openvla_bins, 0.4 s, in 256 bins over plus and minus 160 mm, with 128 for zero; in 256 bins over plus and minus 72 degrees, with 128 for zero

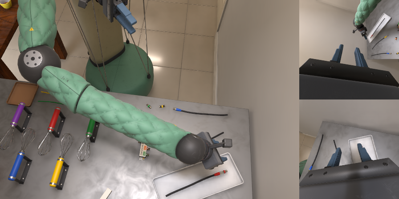R 242 181 910, 61 19 77, 33 82 -46, 51. L -55 -224 792, 61 77 -19, -13 34 93, 36. Camera 1814, 0 -49 -87

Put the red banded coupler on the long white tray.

done
